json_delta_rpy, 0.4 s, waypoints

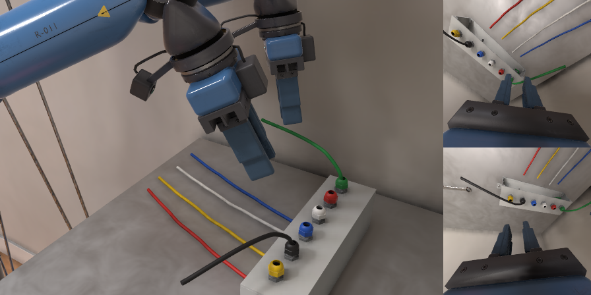R 509 -76 245, 44 9 -89, -18 98 0, 26. L 506 146 200, 22 -13 -97, -27 94 -19, 26. Base. Camera 615 -565 549, -26 83 -50, 95 30 0

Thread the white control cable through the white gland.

{"right": {"position": {"x": -0.1, "y": -1.0, "z": 1.1}, "rotation": {"roll": 0.0, "pitch": -0.4, "yaw": -0.2}}, "left": {"position": {"x": -46.9, "y": 8.3, "z": -7.2}, "rotation": {"roll": -11.6, "pitch": 1.3, "yaw": 26.4}}, "base": {"forward": 0.0, "left": 0.1, "turn_left": 0.0}}
